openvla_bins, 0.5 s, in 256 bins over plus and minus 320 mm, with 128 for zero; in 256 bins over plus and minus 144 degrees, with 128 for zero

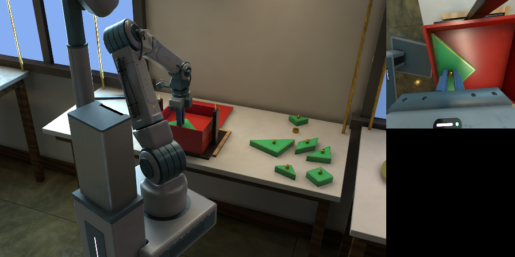R -50 -25 1673, 0 87 49, 38 -46 80, 13. Base. Camera 939, 0 -87 -50

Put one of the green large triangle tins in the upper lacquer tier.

128 130 129 128 128 128 0 128 128 128
